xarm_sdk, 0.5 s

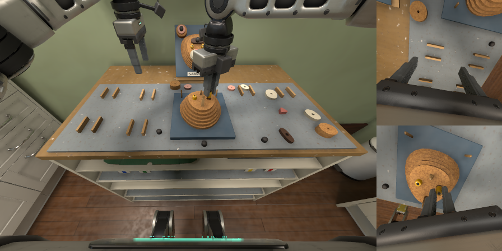R 461 -69 115, -1 0 -100, 52 -86 -1, 14. L 560 160 160, 0 0 -100, -100 0 0, 90. Base. Head 0 50. Camera 117 0 352, 64 0 -77, 0 -100 0
right.set_servo_cartesian([461.1, -68.7, 115.1, -179.6, 0.4, 31.1])
right.set_gripper_position(105)
left.set_servo_cartesian([560.1, 160.3, 160.0, 179.9, -0.1, -90.0])
left.set_gripper_position(693)
base.move(0.0, 0.0, 0.0)
head.move(0.1, 50.0)

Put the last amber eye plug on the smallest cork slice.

right.set_servo_cartesian([460.4, -69.4, 103.6, -179.6, 0.4, 31.1])
right.set_gripper_position(2)
left.set_servo_cartesian([559.9, 160.4, 160.3, 179.9, -0.1, -90.0])
